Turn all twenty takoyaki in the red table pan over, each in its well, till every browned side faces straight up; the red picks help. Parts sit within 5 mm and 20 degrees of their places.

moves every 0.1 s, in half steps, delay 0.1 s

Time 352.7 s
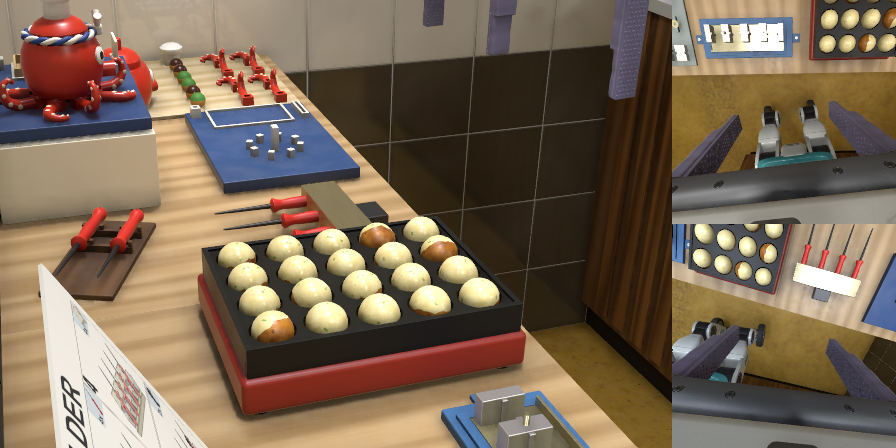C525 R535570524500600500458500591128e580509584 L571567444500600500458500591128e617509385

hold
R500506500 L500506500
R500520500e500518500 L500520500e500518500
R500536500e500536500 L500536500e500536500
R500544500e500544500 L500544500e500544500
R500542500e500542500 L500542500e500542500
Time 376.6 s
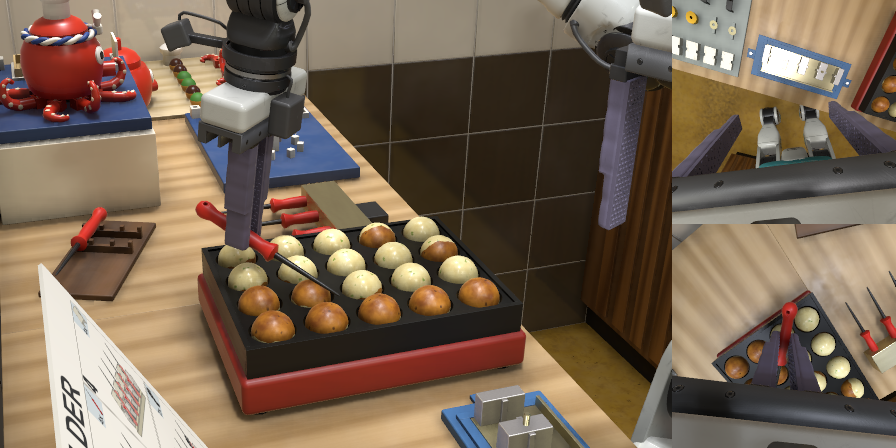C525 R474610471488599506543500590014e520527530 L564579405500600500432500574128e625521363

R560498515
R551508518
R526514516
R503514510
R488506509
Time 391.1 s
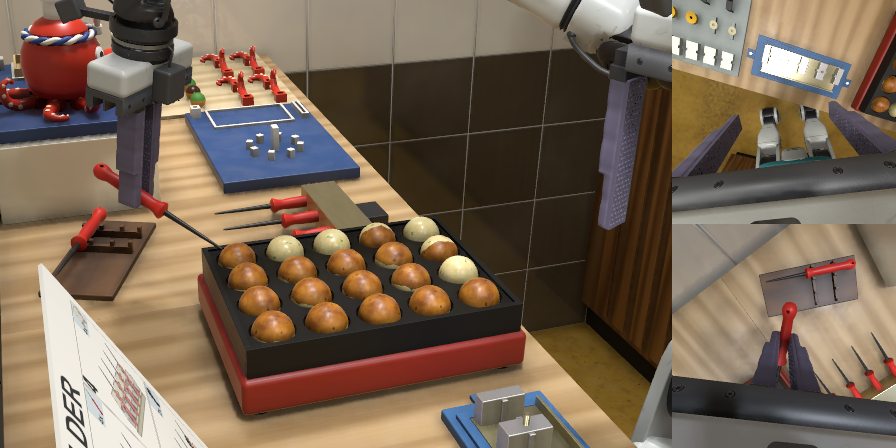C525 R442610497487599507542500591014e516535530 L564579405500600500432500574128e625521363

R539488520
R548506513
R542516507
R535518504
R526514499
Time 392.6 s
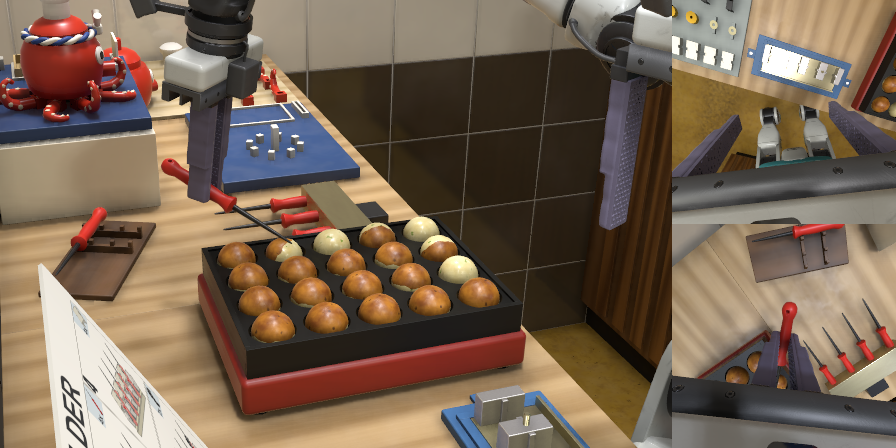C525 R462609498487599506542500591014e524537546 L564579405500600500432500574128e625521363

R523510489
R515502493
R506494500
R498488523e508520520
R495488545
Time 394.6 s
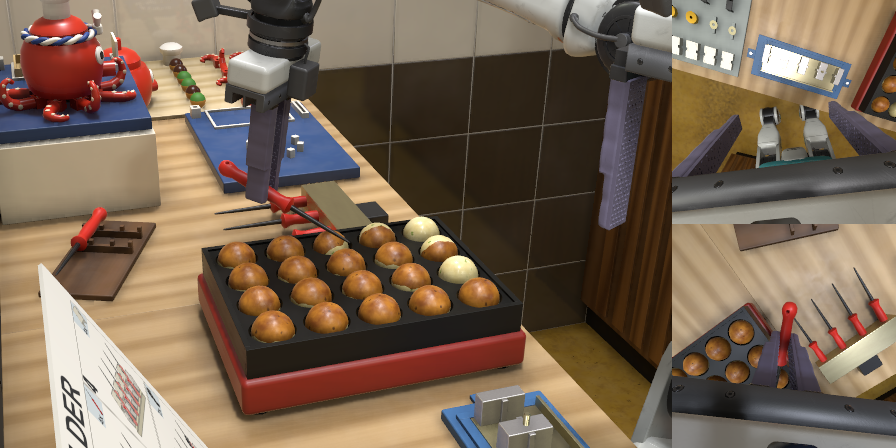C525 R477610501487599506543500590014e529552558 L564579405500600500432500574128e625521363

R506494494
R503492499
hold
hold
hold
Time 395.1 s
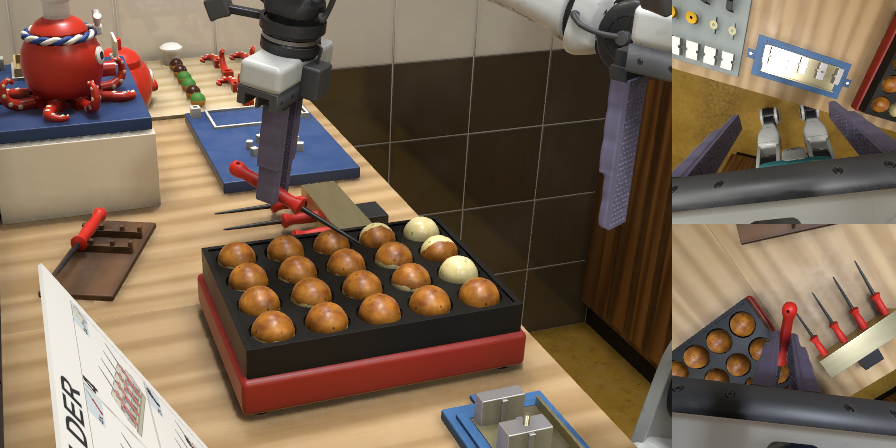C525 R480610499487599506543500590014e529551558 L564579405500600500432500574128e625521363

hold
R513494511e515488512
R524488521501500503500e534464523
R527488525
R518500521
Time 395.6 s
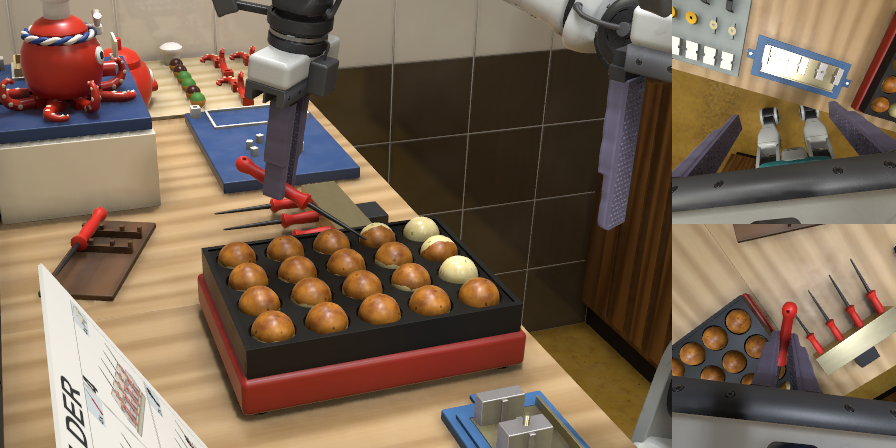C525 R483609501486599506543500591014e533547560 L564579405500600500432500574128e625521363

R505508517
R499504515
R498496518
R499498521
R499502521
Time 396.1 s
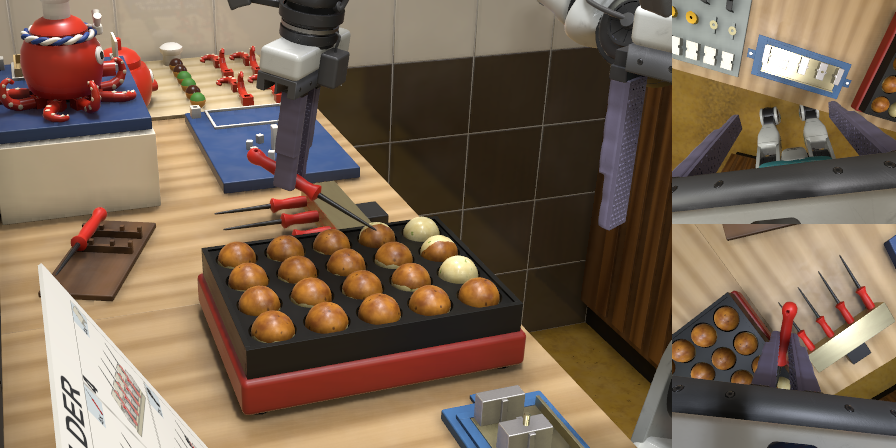C525 R485608506487599506543501590014e538542563 L564579405500600500432500574128e625521363

R500506519
R500510517
R501514515
R500512511
R498504512
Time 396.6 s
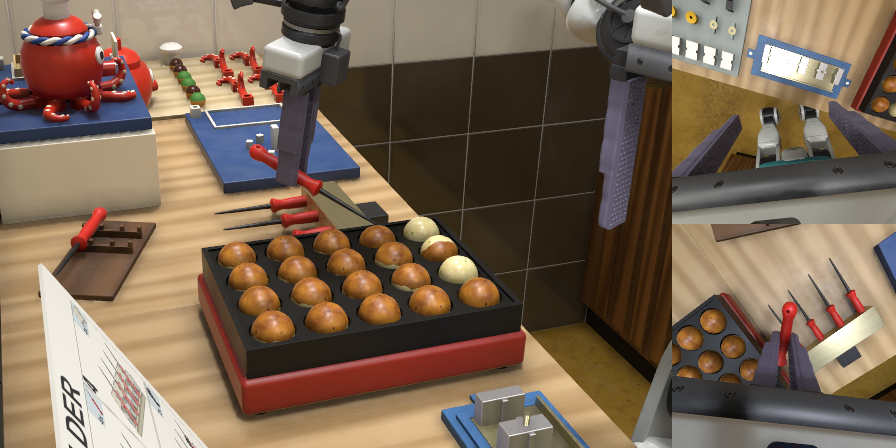C525 R485610511487599507542500591014e542539564 L564579405500600500432500574128e625521363

R502498513
R519496513
R535498510
R539500503
R532502499
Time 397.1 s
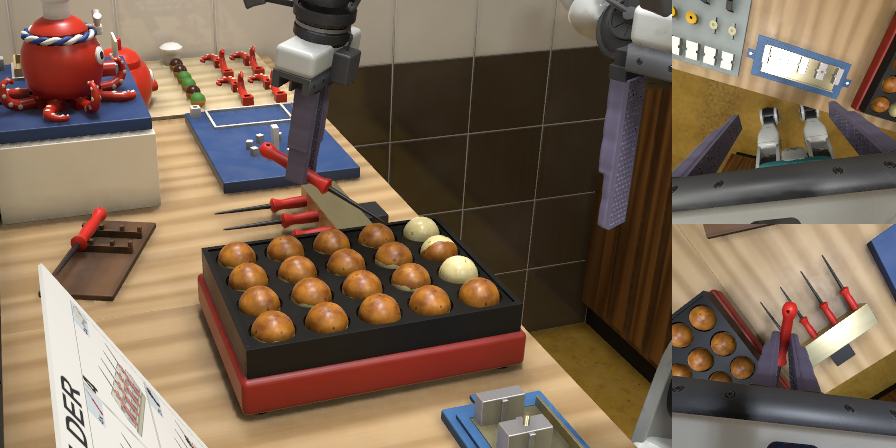C525 R488610514486599507543500590014e547535566 L564579405500600500432500574128e625521363

R523504495
R517504495
R512496496
R513490492
R519490490
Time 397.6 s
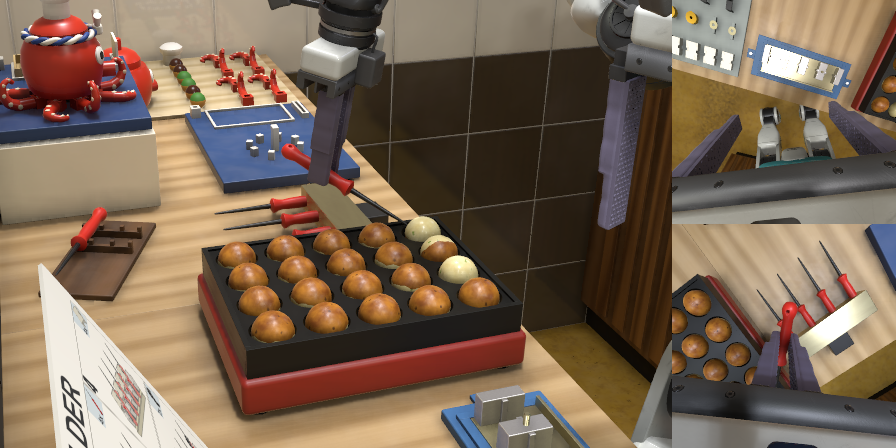C525 R495610513485599507543500590014e551533567 L564579405500600500432500574128e625521363

R523494489
R523498489
R520504490
R521508488
R526512488
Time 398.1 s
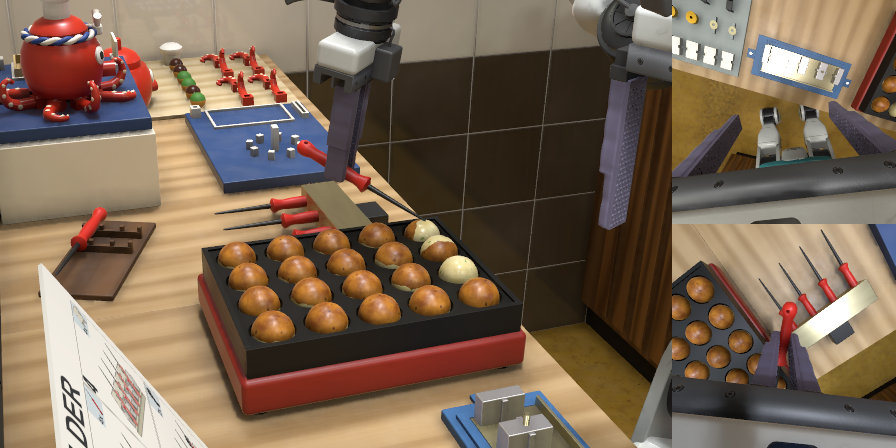C525 R500608511486599507543500590014e552532567 L564579405500600500432500574128e625521363

R526512488
R523510489
R515500493
R504488489
R492472457
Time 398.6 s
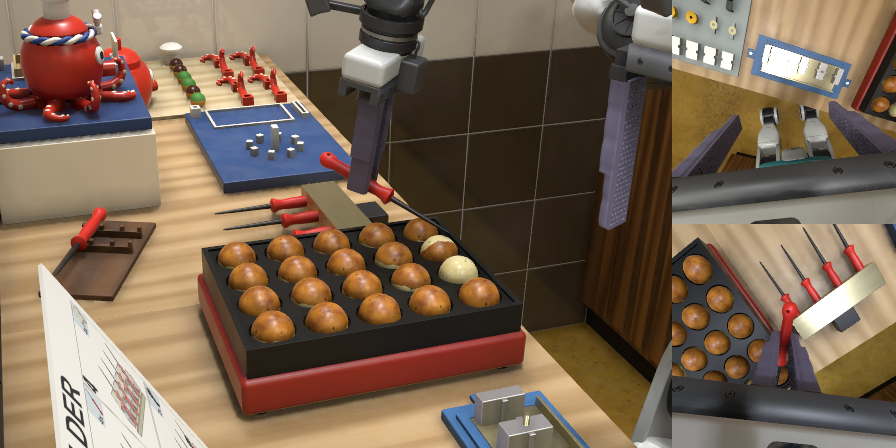C525 R506610508486599507543500590014e553532567 L564579405500600500432500574128e625521363

R482468432
R477496441
R477524464
R487524489
R499512504
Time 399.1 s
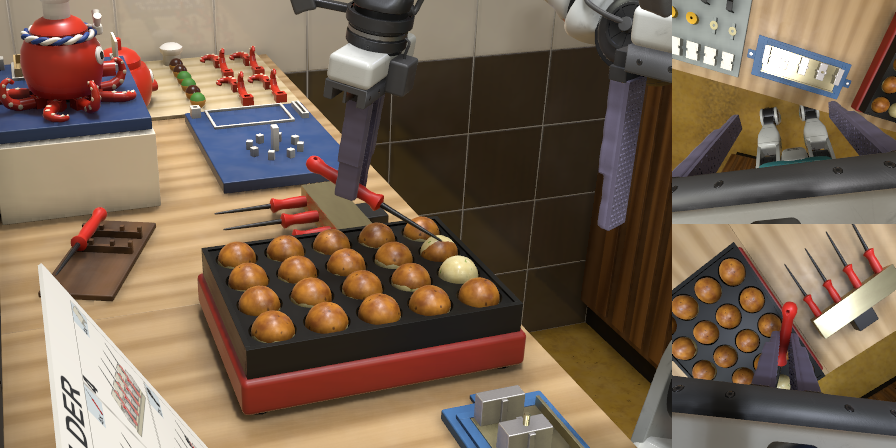C525 R502608495486599507543499590014e537539561 L564579405500600500432500574128e625521363

R502500513
R500494519
R498494523
R502500524
R505506523
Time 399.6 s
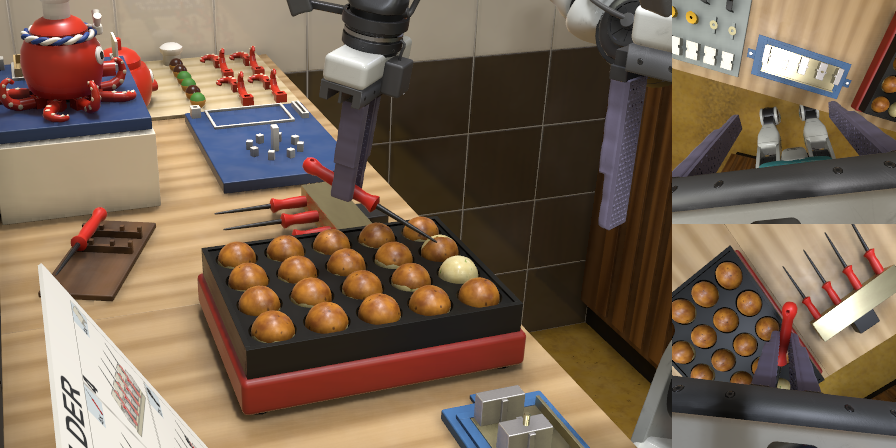C525 R501608498486599505543501590014e541537563 L564579405500600500432500574128e625521363

R503510520
R502514518
R503514514
R502506513
R499494510
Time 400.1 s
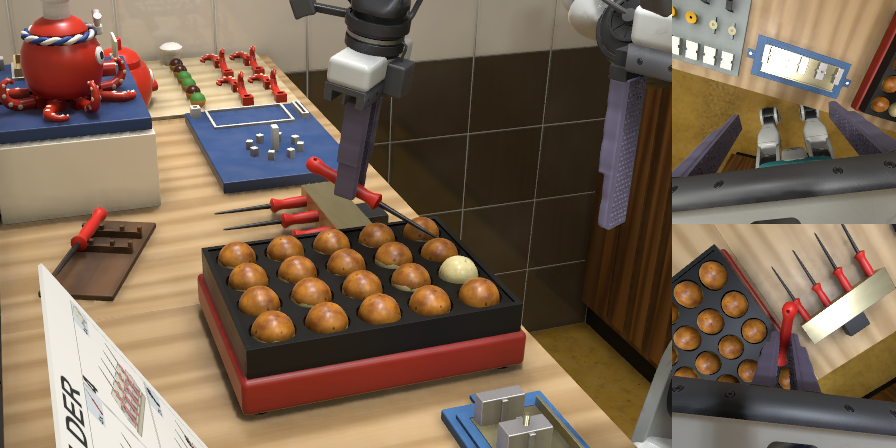C525 R502610503486599507542500591014e546535565 L564579405500600500432500574128e625521363

R499476496
R497466478
R495482454
R495506437
R496524441
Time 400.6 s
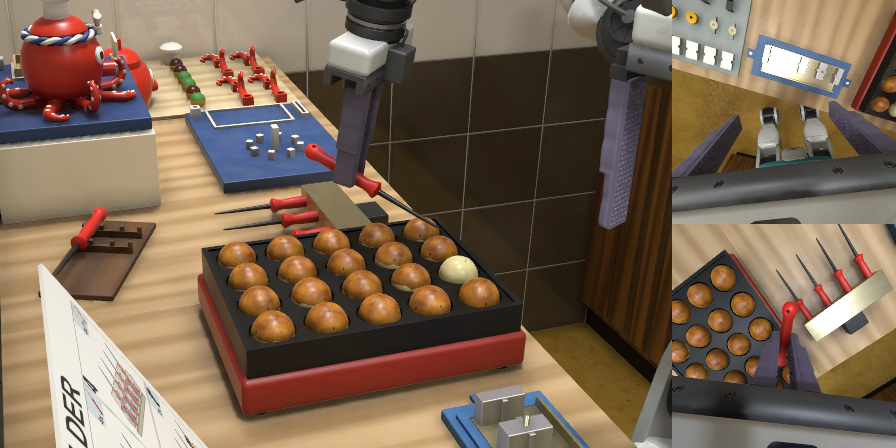C525 R502605499486599507543500591014e542536563 L564579405500600500432500574128e625521363

R497530456
R503520473
R511508487
R512494491
R514488490
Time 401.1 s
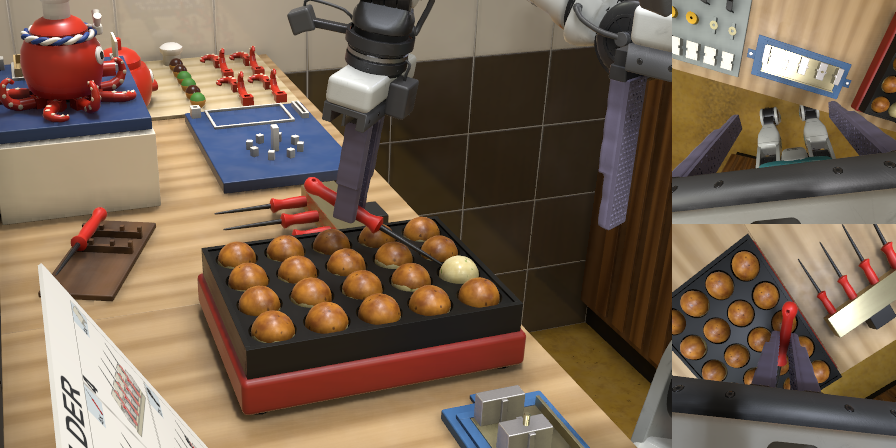C525 R502611489486599507543500590014e531541557 L564579405500600500432500574128e625521363

R519490490
R523494489
R523500489
R523506489
R523510489
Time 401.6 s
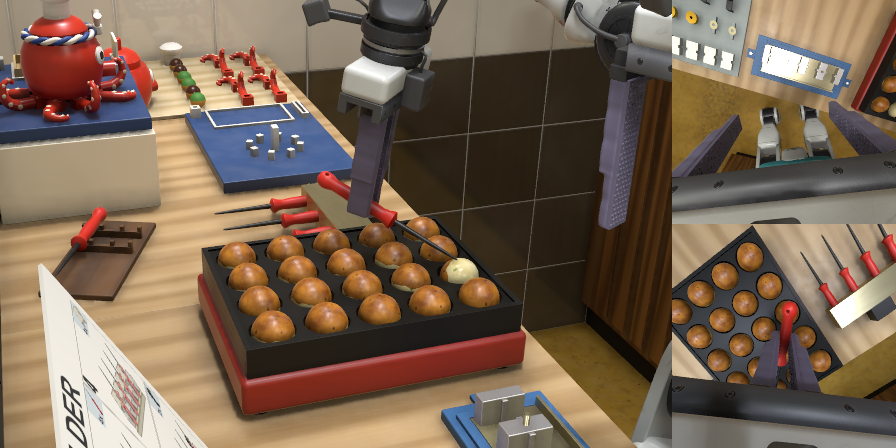C525 R505608487486599506543500590014e532538555 L564579405500600500432500574128e625521363

R526512488
R527512489
R525510490
R515500493
R504486499
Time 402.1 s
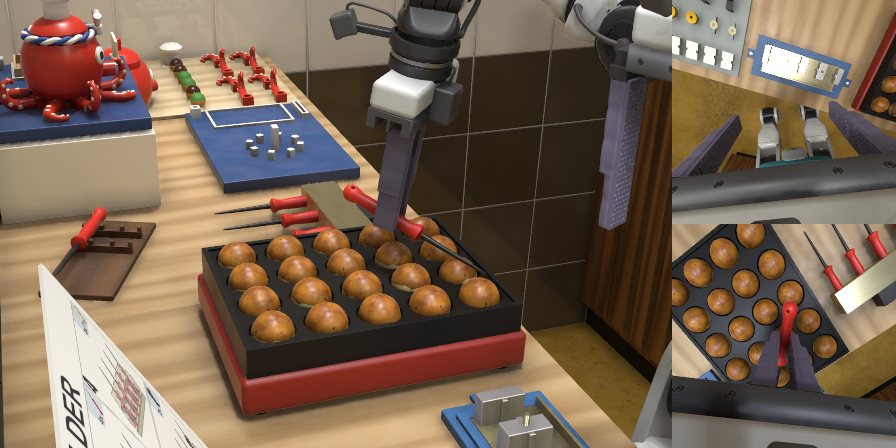C525 R513611483486599507543500590014e531534553 L564579405500600500432500574128e625521363

R497468520
R492452540
R491448548
R491448548e535504532
R492452546e548472526
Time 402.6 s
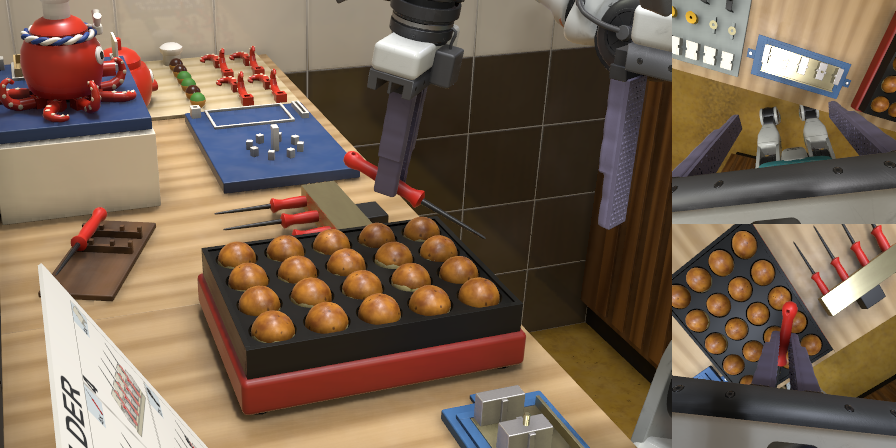C525 R513601490486599505542501591014e534541560 L564579405500600500432500574128e625521363

R495458543e543478522
R498476525
hold
hold
hold
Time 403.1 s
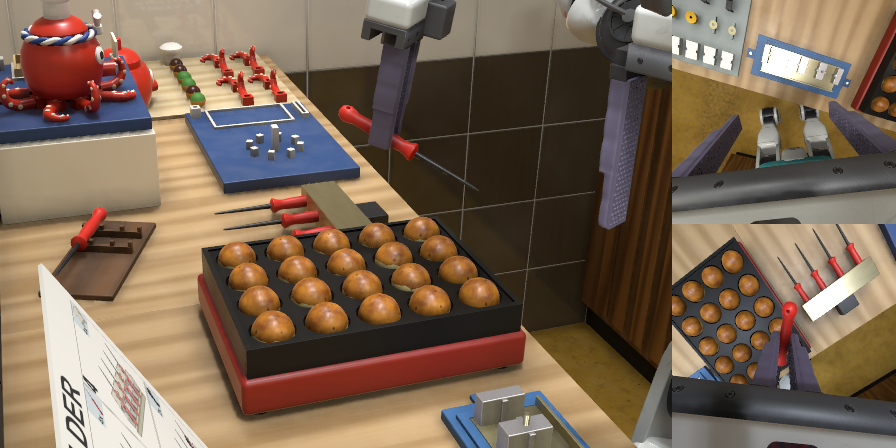C525 R511593498486599507543500591014e543538564 L564579405500600500432500574128e625522363

hold
R469518497
R437536492
R427546491
R429544490
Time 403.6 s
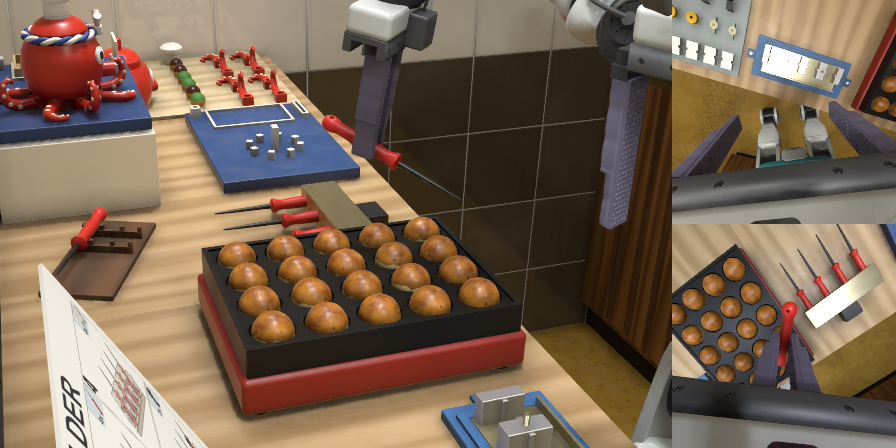C525 R505597497487599507543499590014e539540562 L564579405500600500432500574128e625521363

R434538489
R442534490
R466526494
R489518496
R496508494
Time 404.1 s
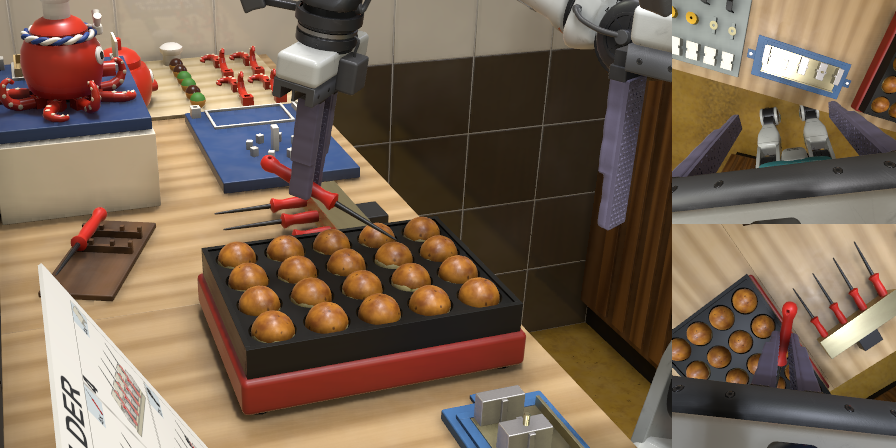C525 R489607495487599507543499590014e531545558 L564579405500600500432500574128e625521363

R494504492
R494498492
R498490489
R508486473499500502500
R517488457
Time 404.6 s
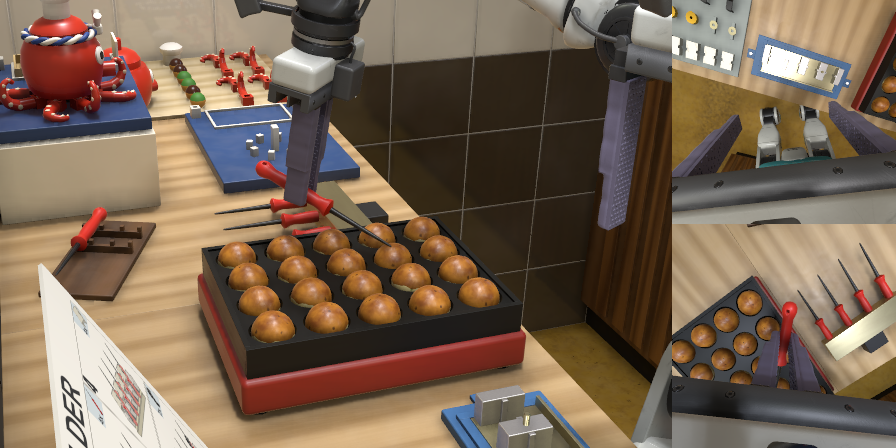C525 R488607493486599507543500590014e530542556 L564579405500600500432500574128e625521363

R521496452
R519504458
R513512475
R505514491
R498510495
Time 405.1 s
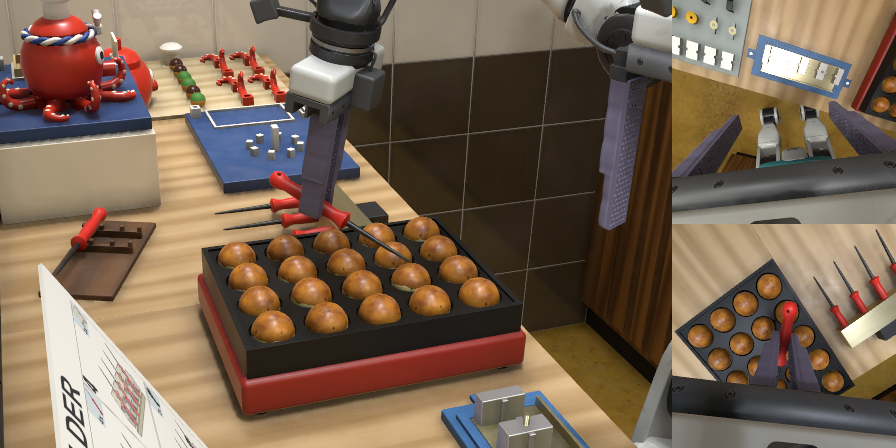C525 R493606483485599507543500590014e528532548 L564579405500600500432500574128e625521363

R494506494
R494498494
R495486496
R499460497
R501442498
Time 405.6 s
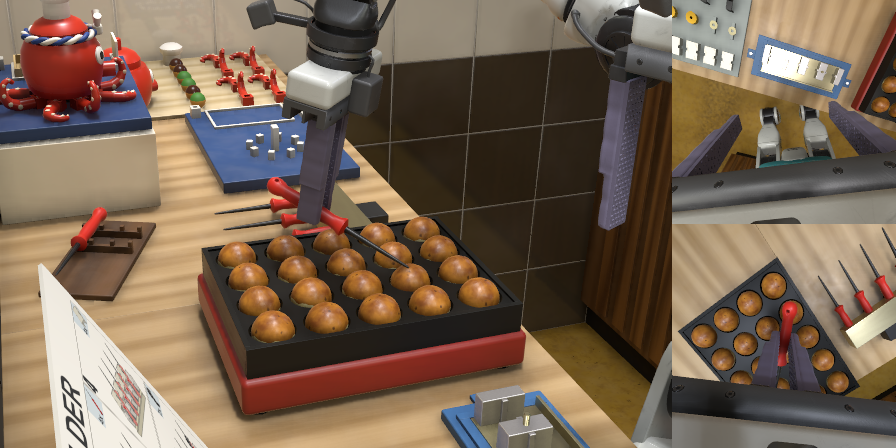C525 R492607481486599507543500590014e527531547 L564579405500600500432500574128e625521363

R500460500
R500488500
hold
hold
R477504517493510495500
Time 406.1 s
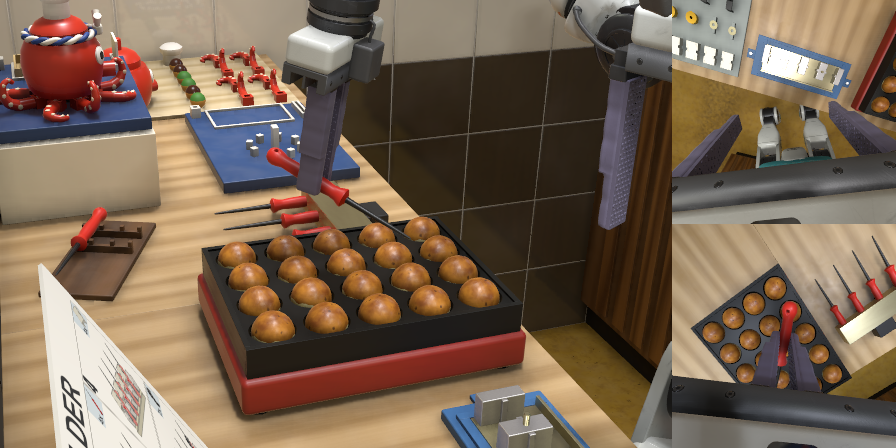C525 R492599481486599507543500590014e529528546 L564579405500600500432500574128e625521363

R450508538485524488500
R430514554476536483500
R419516560470544483500
R417516560465546485500
R418518558465548490500e497604527
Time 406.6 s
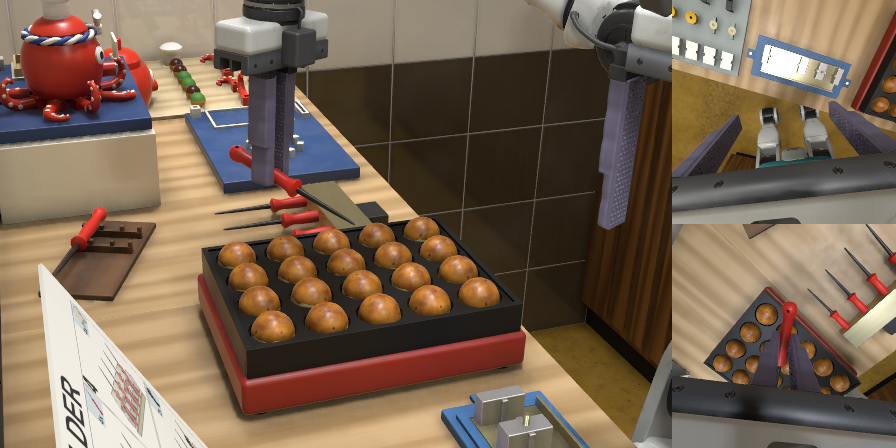C525 R478601491497600490565509576014e528543554 L564579405500600500432500574128e625521363

R415526561476554496500e495588513
R408534567488560498500e494542498
R405538570496562501500
R404544572501560503500
R408544567503554503500
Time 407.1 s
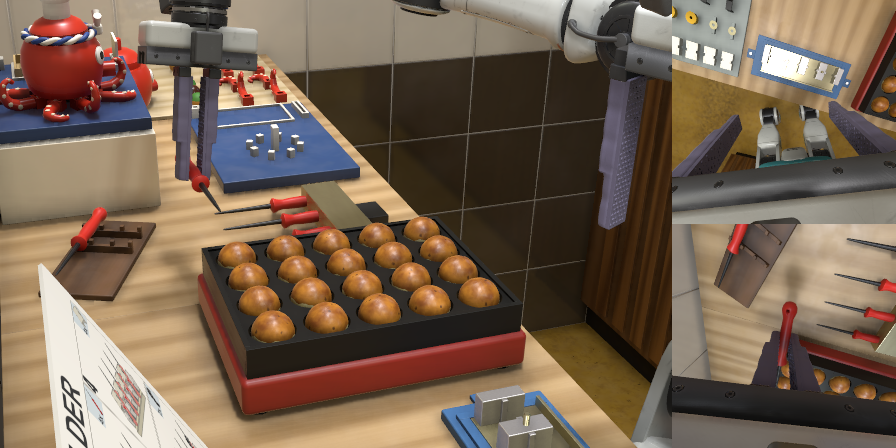C525 R454609509492596472594516530014e527558557 L564579405500600500432500574128e625521363

R415548561501548503500e472442454
R431548545501536503500e469464451
R451546529503522503500
R473532511501512504500
R489512502
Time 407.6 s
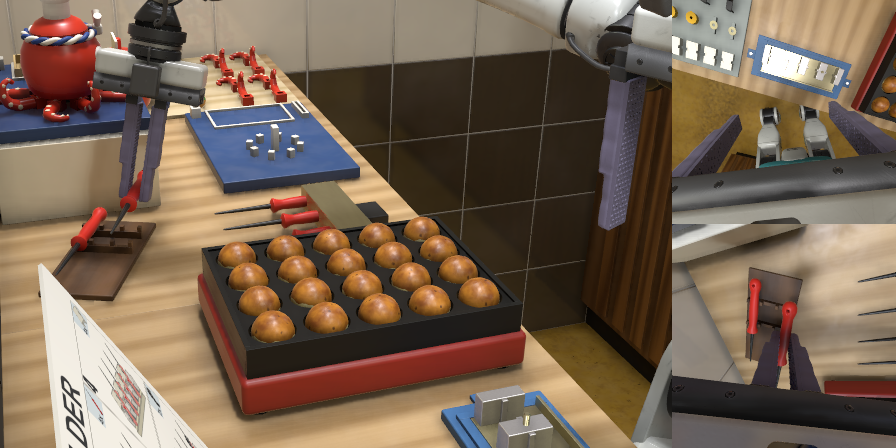C525 R435623524483596478598516493014e521547547 L564579405500600500432500574128e625521363

hold
hold
R497518497501500498500
R494536498
R492544499
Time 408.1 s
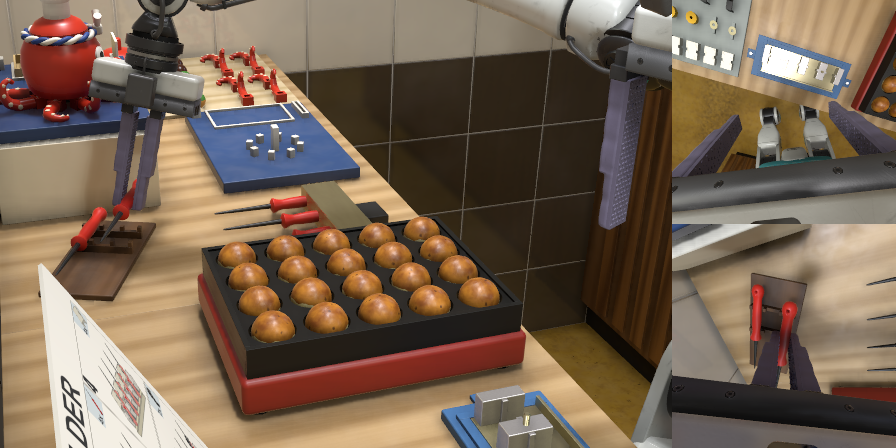C525 R433626524481596478598517491014e520548546 L564579405500600500432500574128e625521363

R492542499
R494532500
R496518501
R498508499500502500500
hold
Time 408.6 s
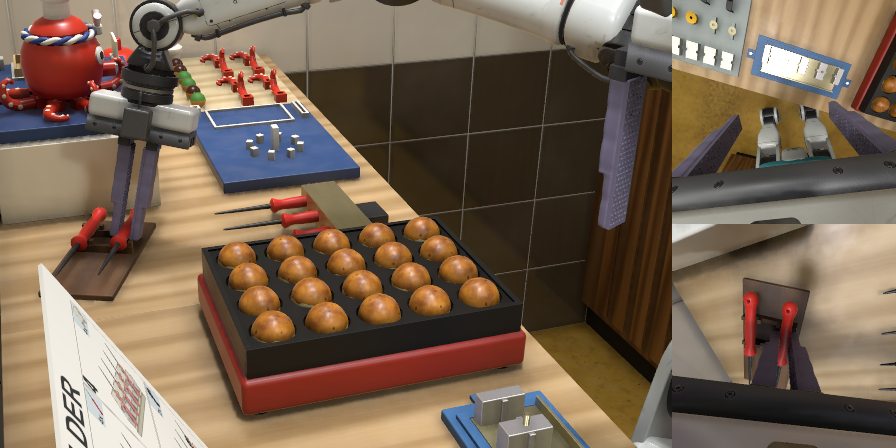C525 R432635524481596478598517491014e517552542 L564579405500600500432500574128e625521363

hold
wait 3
R501500503
hold
R502500501
hold
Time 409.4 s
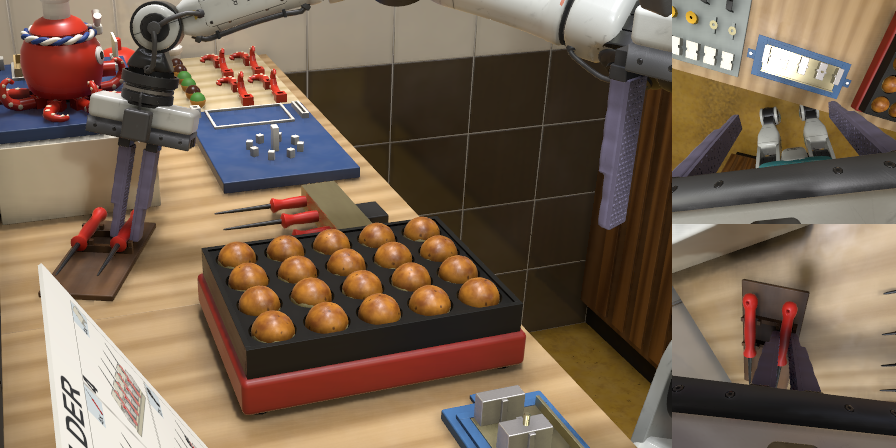C525 R432636524481596479598517490014e517552542 L564579405500600500432500574128e625521363

hold
R500500500500500500526
hold
hold
hold
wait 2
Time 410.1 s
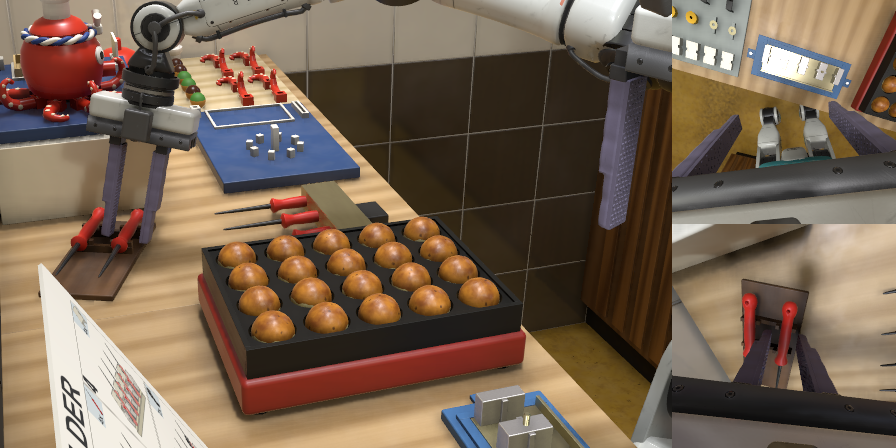C525 R432636524481596479598517490040e517551542 L564579405500600500432500574128e625521363

R500496500
R503480499
R509460499
R518438502e526488535
R528424506
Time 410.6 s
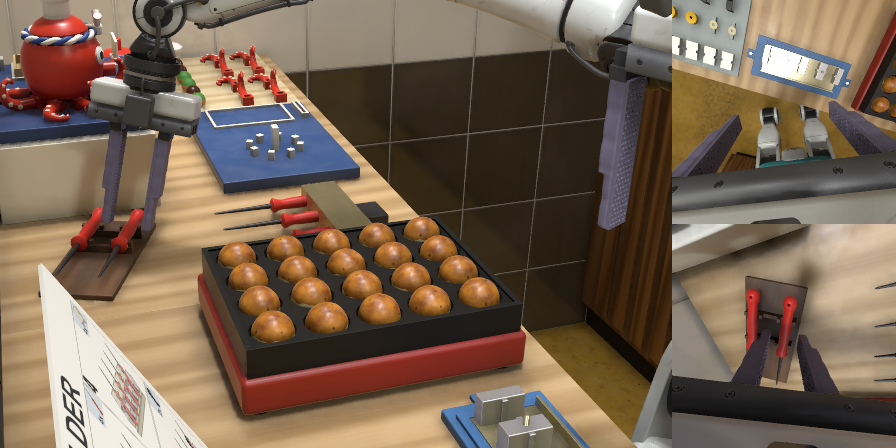C525 R433629524481596479598517490040e518550544 L564579405500600500432500574128e625521363

R531434507
R533456510
R533470510e526508533
R531472509e527488525
R533470510e529466519
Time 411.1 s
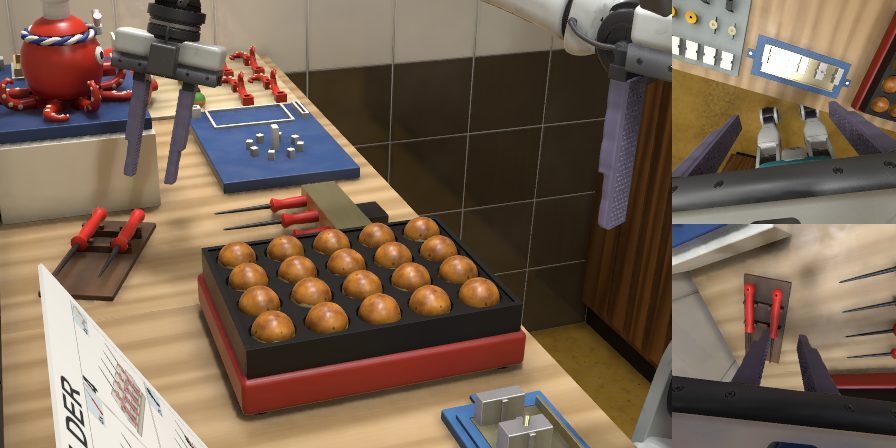C525 R441615526481596478598518490040e527550556 L564579405500600500432500574128e625521363

R542464513
R550462516
R536474513
hold
hold
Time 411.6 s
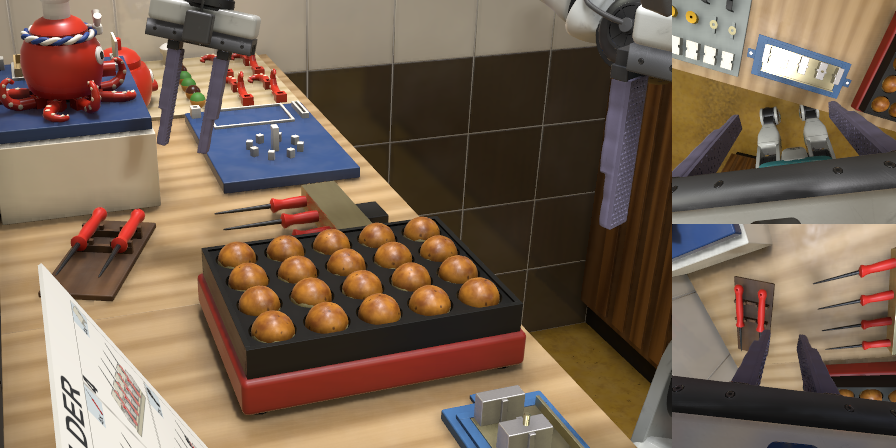C525 R451607529480596479598518490040e537540561 L564579405500600500432500574128e625521363

R500502500
hold
hold
hold
hold
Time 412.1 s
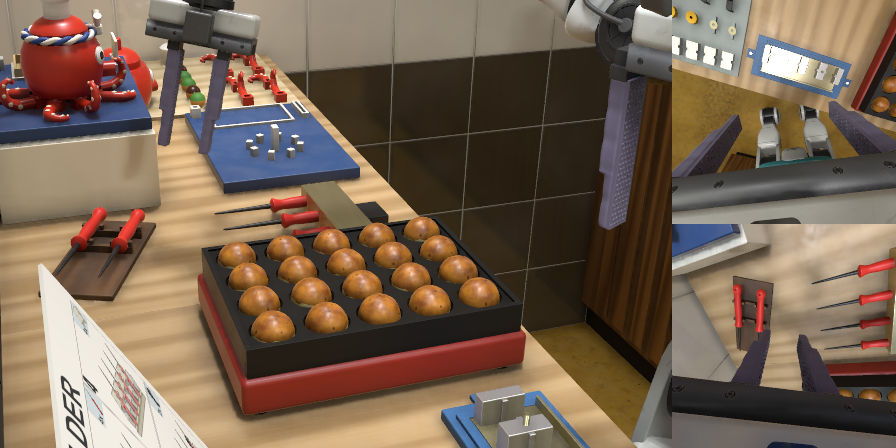C525 R451607529481596479598517490040e537540561 L564579405500600500432500574128e625521363

hold
hold
hold
hold
hold
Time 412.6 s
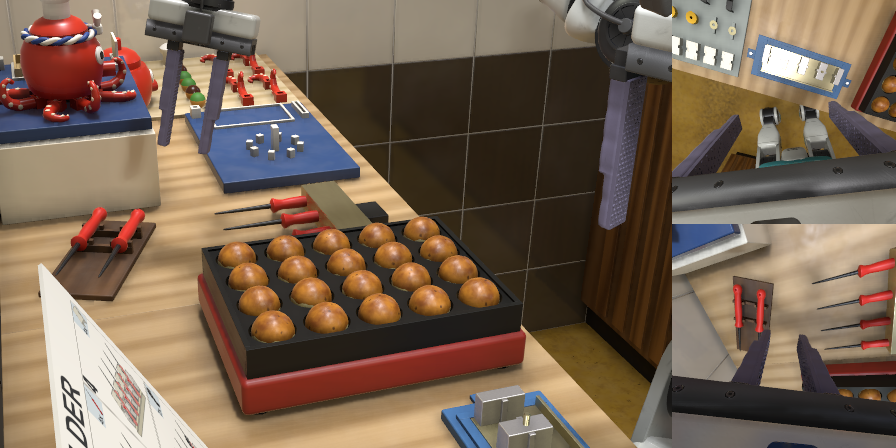C525 R451607529481596479598517490040e537540561 L564579405500600500432500574128e625521363

done
